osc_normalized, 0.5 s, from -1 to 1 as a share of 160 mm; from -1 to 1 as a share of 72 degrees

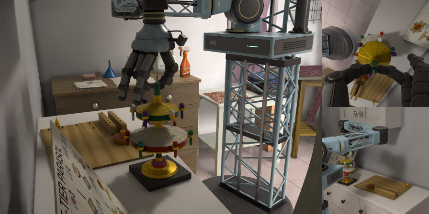R 697 218 1070, 0 0 -100, 99 15 0, 11, tips 0 -21 158, 30 96 176, 0 13 160, -30 94 176. Base. Camera 1204 899 1283, -58 -76 -30, -79 61 -2

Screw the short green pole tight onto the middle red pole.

[-0.005, -0.007, -0.002, 0.003, 0.006, -0.598, 1.00, 0.000, 0.000, -0.007, 0.000, 0.000, 0.000, 0.000, 0.000, 0.000, 0.000, 0.000, 0.000, 0.000, 0.000, 0.000]
